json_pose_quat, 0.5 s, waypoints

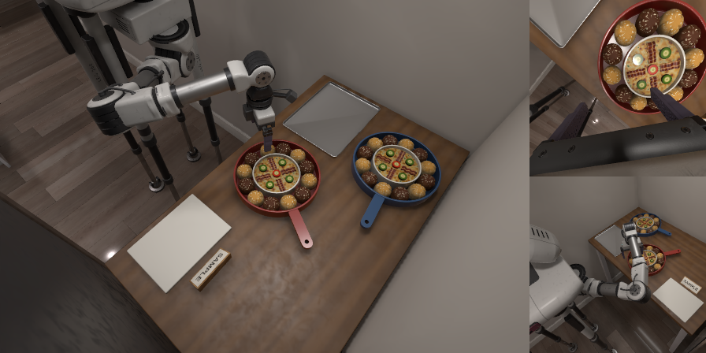R 624 -14 132, 2 0 -100, 87 -50 2, 110. Camera 1032 -456 830, -36 40 -84, 75 66 0
{"arm": {"position": [0.624, -0.014, 0.132], "rotation": [0.006, 0.866, 0.500, 0.006], "gripper": 0.110}}

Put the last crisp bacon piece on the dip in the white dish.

{"arm": {"position": [0.523, -0.023, 0.139], "rotation": [0.005, 0.866, 0.500, 0.002]}}
